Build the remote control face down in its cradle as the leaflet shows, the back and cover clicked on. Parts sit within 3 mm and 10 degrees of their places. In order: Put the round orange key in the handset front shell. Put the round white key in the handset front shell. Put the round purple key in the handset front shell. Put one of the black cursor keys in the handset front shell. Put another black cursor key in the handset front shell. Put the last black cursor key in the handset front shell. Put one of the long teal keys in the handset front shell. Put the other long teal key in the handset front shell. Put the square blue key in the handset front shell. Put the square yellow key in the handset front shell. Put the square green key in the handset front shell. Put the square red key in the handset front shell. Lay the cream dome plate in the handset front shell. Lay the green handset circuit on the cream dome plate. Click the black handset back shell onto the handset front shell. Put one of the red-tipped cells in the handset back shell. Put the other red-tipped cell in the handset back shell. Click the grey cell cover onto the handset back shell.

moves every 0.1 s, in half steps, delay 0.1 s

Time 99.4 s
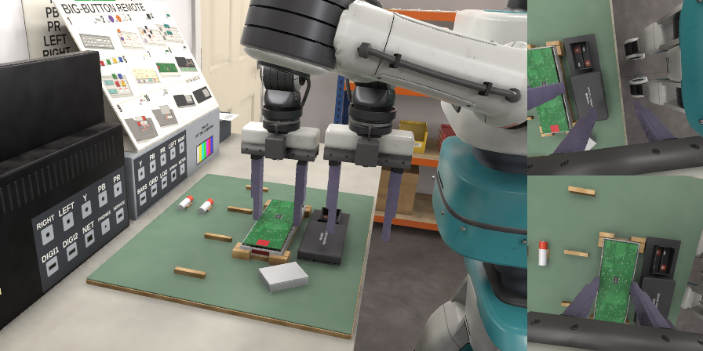C520 R508590445500600500596500472063e538510513 L541583422500600500597500475076e506498358

R500500500500500500510
R500500500500500500508
hold
hold
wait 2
R500494500
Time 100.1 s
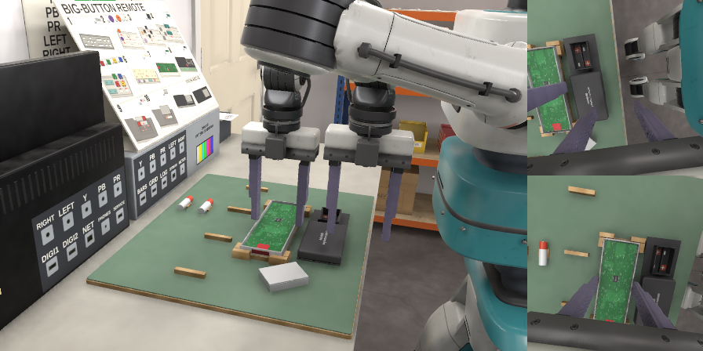C520 R508590445500600500596500472071e538510513 L541583422500600500597500475076e506498358

R500482500
R493478505500494500500
R481482511500484500500
R458488520500462500500 L489500521
R433494531500436500500 L469502556
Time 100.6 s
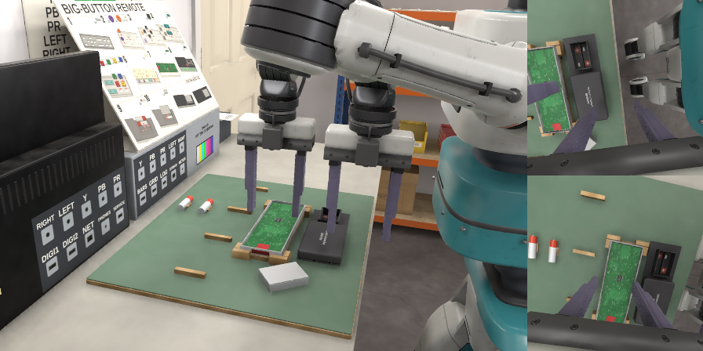C520 R504585448500600500599500487071e539509514 L540583424500600500597500475076e506498360

R413500540500420500500 L457504580
R406502545501412502500 L452504585
R406502545501410502500 L463502567
R406500545501410502500 L482500532
R407500542501414502500 L495500508
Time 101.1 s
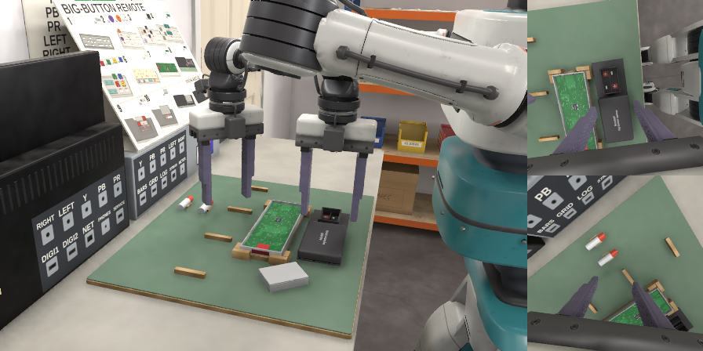C520 R482585459501600500583500555071e537512511 L531584442500600499597499475076e505501373

R416500537501420502500
R423500534501428502500
R438502529501444502500
R458506520501460504500
R477504508501478504500
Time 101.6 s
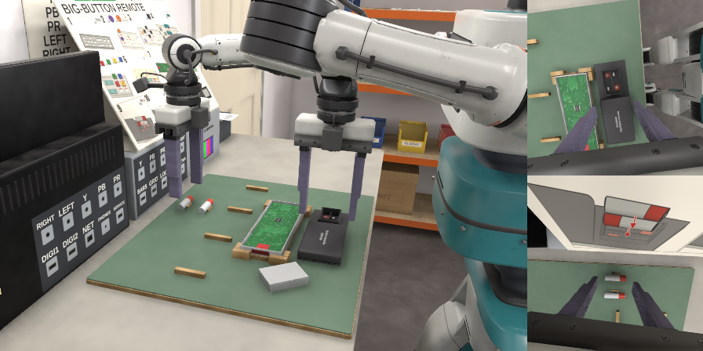C520 R462586469501600499534500594071e533516495 L531584442500600500597500475076e505501373

hold
R497500499
R498500501
hold
R500500500500500500487 L500502500
R506512498 L500520494
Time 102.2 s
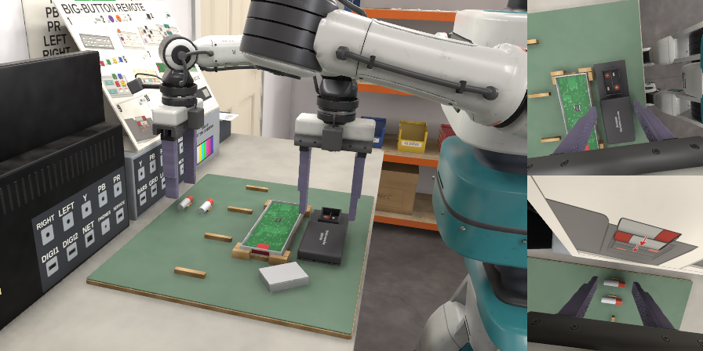C520 R460586470500600500528500596071e533516491 L531584442500600500597500475076e505501373

R514528497 L500542487e497514497
R510532498 L498544490
R504524499 L499532496
R499512498 L500518500
R500504500
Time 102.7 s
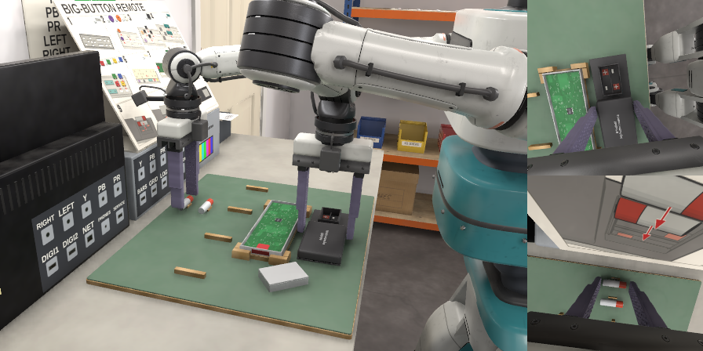C520 R462592469500600500528500596058e533519494 L530593440500600500597500475076e504505373

hold
L500500500
L500500500500500500486
hold
hold
hold
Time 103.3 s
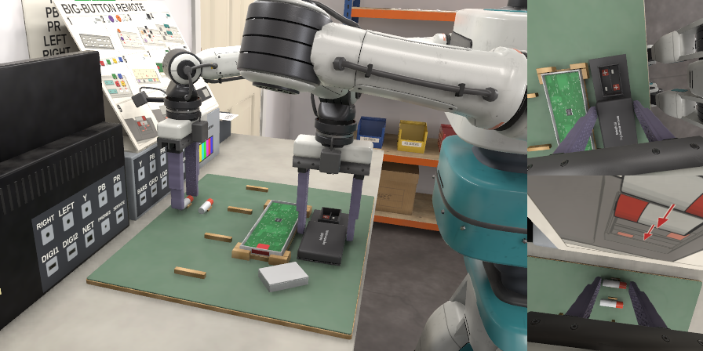C520 R462592469500600500528500596058e533519495 L530593440500600500597500475071e504505373

L500498500
L500480500
L497456499
L470458505
L431476510500502500500
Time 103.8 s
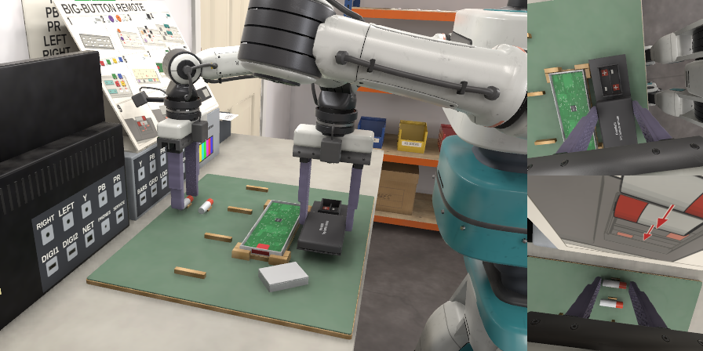C520 R462592469500600500528500596058e533519495 L528586441500600500597500475071e505502371

L409490514500504500500
L411500513e499506498
L440504509
hold
L498500501
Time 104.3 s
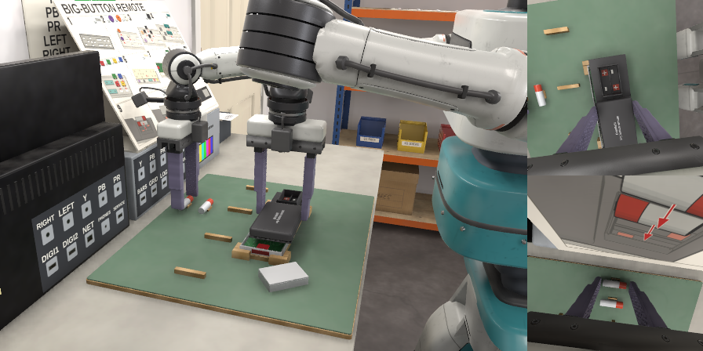C520 R462592469500600500528500596058e533519495 L510586444500600500596500473071e504503370

hold
L500500500500502500500
hold
L497500497
L486504492
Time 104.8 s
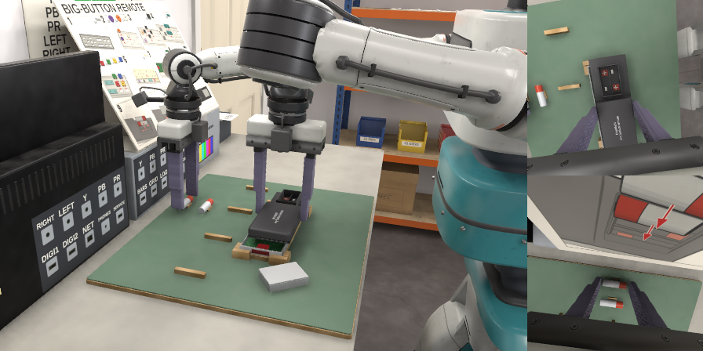C520 R462592469500600500528500596058e533519495 L510586444500600500596500472071e504503370

L481510488
L486512492
L496510499
L501510502
L500508500
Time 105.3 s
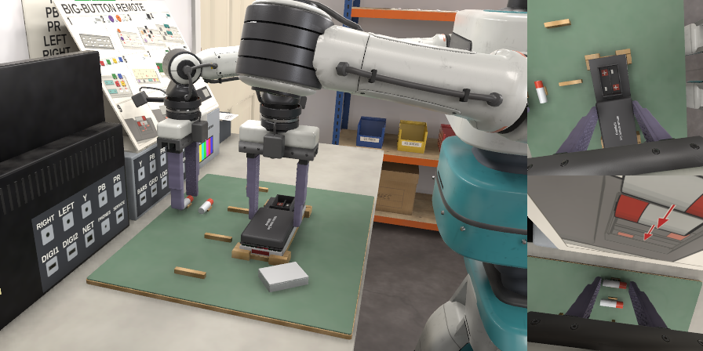C520 R462592469500600500528500596058e533519495 L507588442500600500596500472071e504505369

hold
hold
L500510500
L500518500
L500522500
L500528500
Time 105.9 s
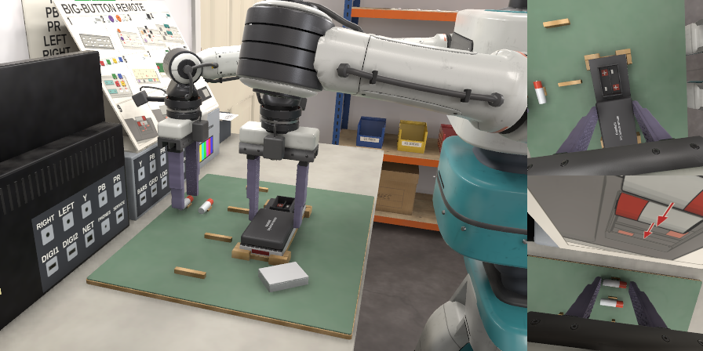C520 R463592469500600500528500596058e533519495 L507589442500600500596500472071e504505369

L500532500
L500534500
hold
hold
L500518500
L500504500
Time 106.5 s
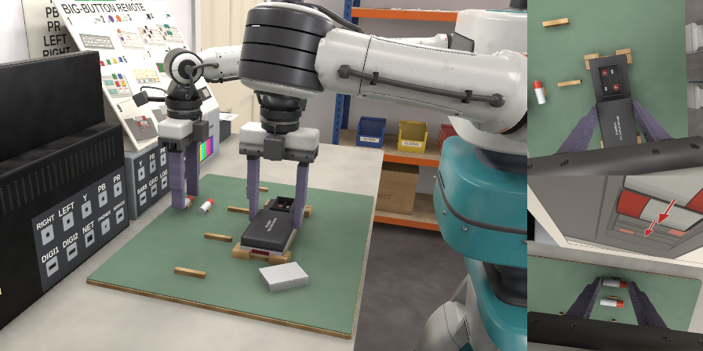C520 R463592469500600500528500596058e533519495 L507589442500600500596500472071e504506369

L500496500
L500492500
hold
hold
hold
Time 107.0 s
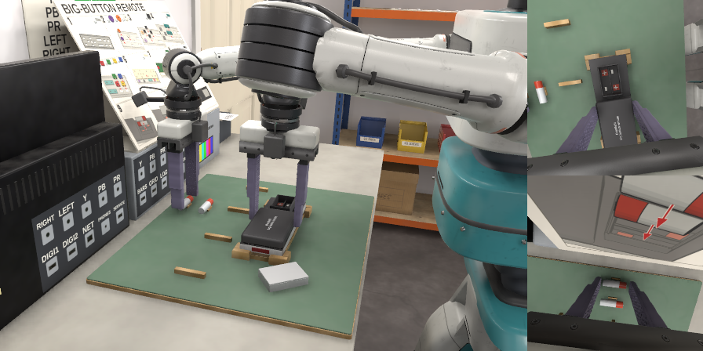C520 R462592469500600500528500596058e533519495 L507588442500600500596500472071e504505369

L500502500
L500506500
L500506500
hold
hold
R500500500500500500488 L500502500500500500511
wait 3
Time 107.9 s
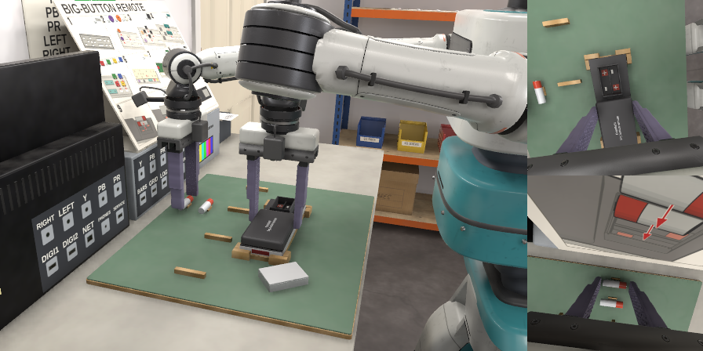C520 R462592469500600500528500596058e533519495 L507589442500600500596500472071e504506369

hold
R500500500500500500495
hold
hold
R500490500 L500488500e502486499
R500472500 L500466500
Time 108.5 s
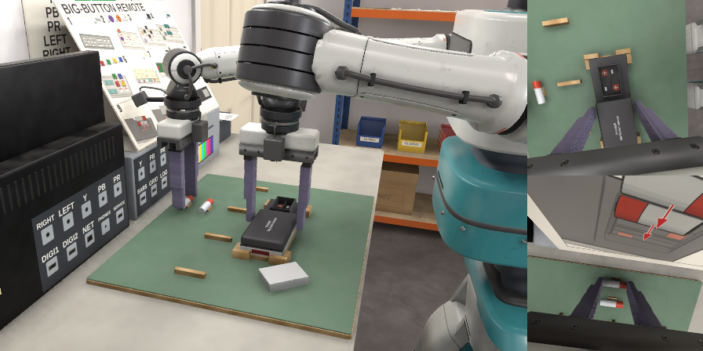C520 R462592469500600500528500596049e533519495 L507589442500600500596500472082e504506369

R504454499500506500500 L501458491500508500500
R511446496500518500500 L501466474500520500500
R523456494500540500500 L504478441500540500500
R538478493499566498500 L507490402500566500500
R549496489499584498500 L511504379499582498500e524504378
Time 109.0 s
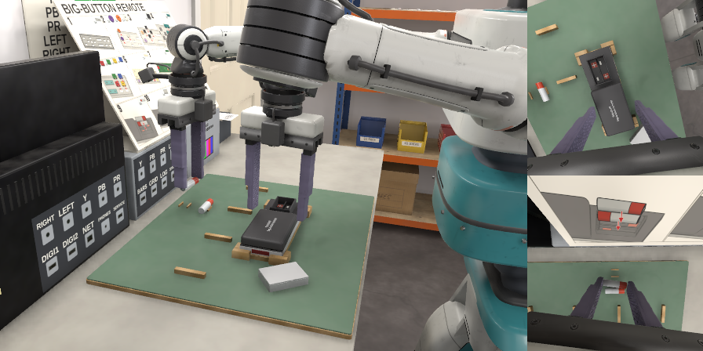C520 R466581468499600500548500588050e534513499 L508580433499600500587501451082e505502361

R555502486499594498506 L513518372499588498500
R557500488499598498505 L510522392497576499500
R557500488499600498500e514484538 L507524425497552499500
R557500488499600498500 L503518461497528499500
R557500488497600499500 L501508485498512501500
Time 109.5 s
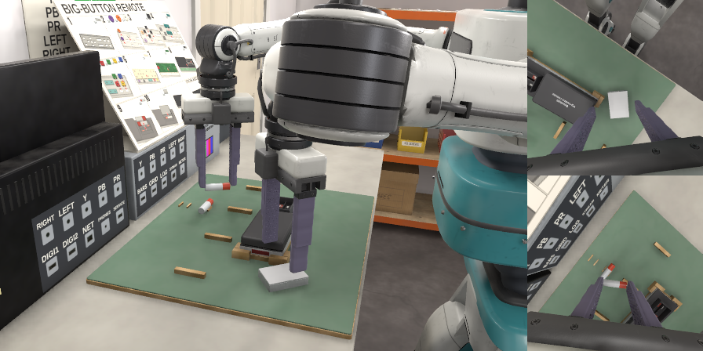C520 R481581464500600500599500517049e538510512 L509585406500600501540500408082e512506332

R555500488500600500500
R555500486499600498500
R557500486499600498500
R557500488499602498500
R557500488500602500500e512478517
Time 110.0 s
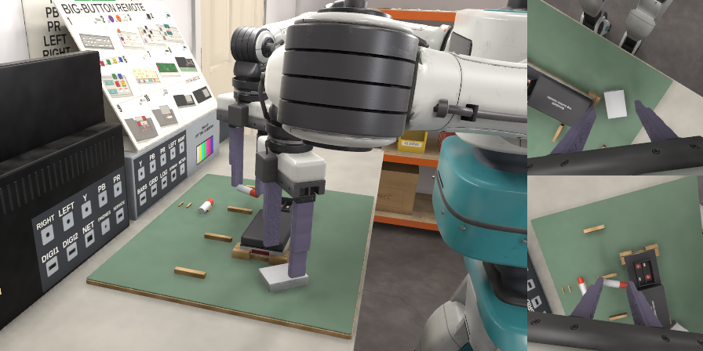C520 R496581460500600500572500430049e542506519 L509585405499600500537500407082e513506331

R557500486500600500500
R555500486499596498500
R551500488499592498500
R542500491499576498500
R528504494500552500500
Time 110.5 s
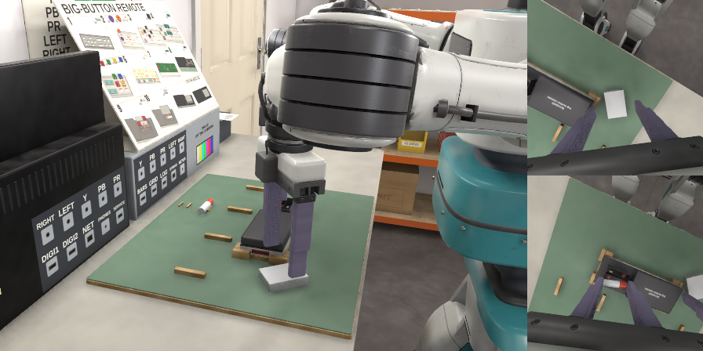C520 R511581457499600500491500400049e545502523 L509585405500600500538500407082e513506331

R516504496500530500500
R506502498
hold
hold
R500510500 L494504496499500498475
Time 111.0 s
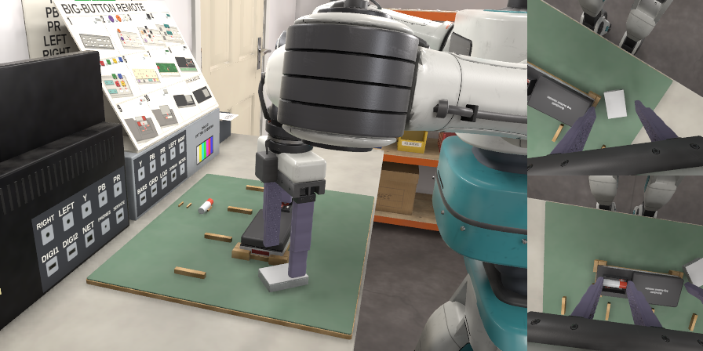C520 R514581456500600500472499404049e545501523 L509585405500600500538500407082e513506331

R498520501500498500500 L489508493
R498522501 L489514493
R499516498 L494516496
R500506500 L500514500
L501516502
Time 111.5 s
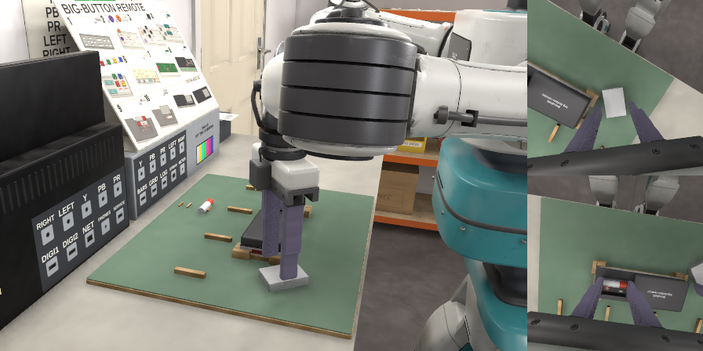C520 R514585456500600500473500404049e544503523 L508588404501600500538500407057e513507330

L498518501
L498518501
L500518500
L500518500
hold
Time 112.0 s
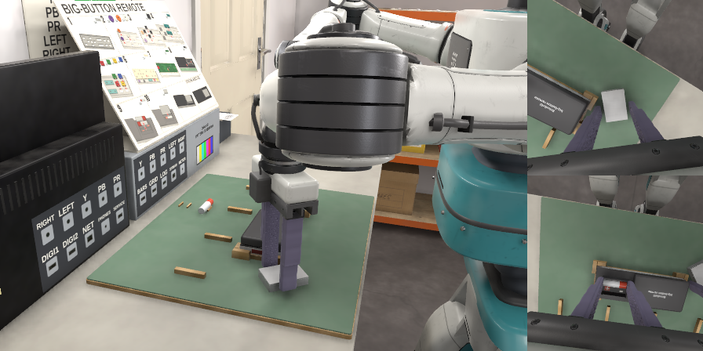C520 R514585456500600500473500404049e544503523 L508593404500600500538500407057e512510331

L500504500
hold
hold
R500500500500500500510
hold
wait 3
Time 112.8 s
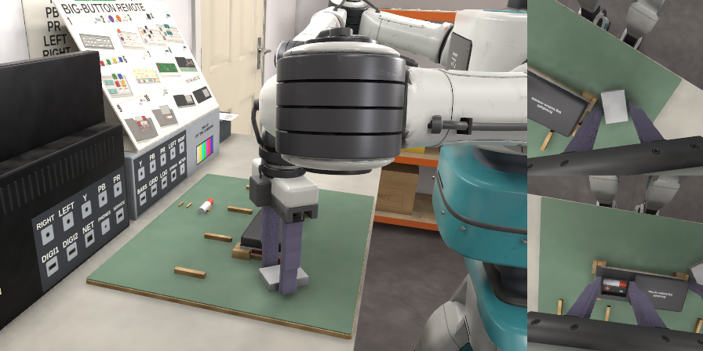C520 R513585456500600500473499404059e544503523 L508594404500600500538500407057e512511331

R500490500
R498478501
R488476502
R470482507
R443492512
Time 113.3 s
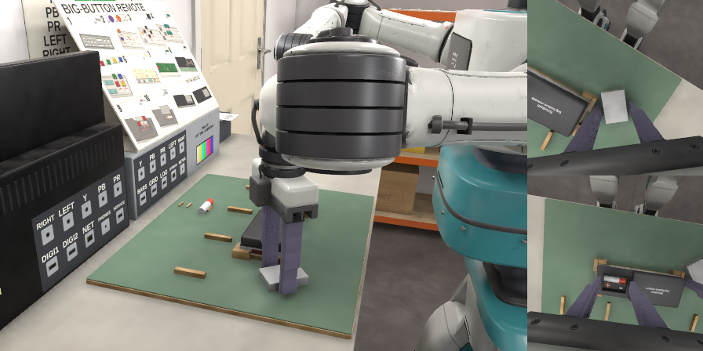C520 R512582456499600500473499404059e545501523 L508594404500600500538500407057e512511331

R417498517
R401502519
R395502521
R399512522
R408522521
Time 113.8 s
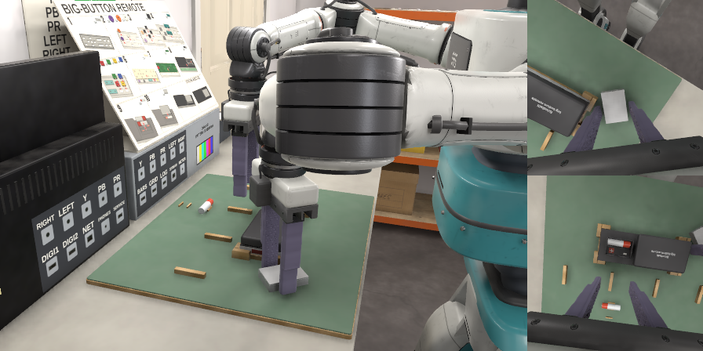C520 R488581462500600499473499404059e539506514 L508594404500600500538500407057e512511331

R431526515
R457520509
R480512503
R494504500
hold
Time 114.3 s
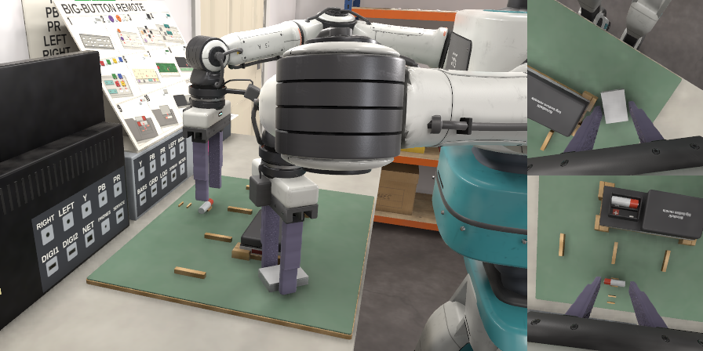C520 R475586465500600499473500404059e536510508 L508594404500600500538500407057e512510331

hold
R494516502
R491532503500502500500
R492532503
R496520501
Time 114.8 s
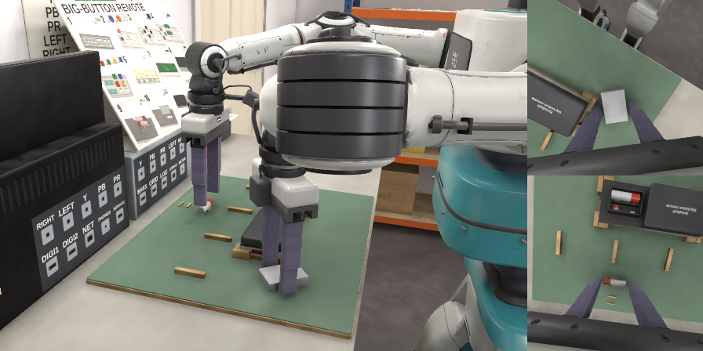C520 R473590466500600500472500404059e536513507 L508594404500600500538500407057e512511331

R500510500
hold
hold
R501500502500500500487
hold
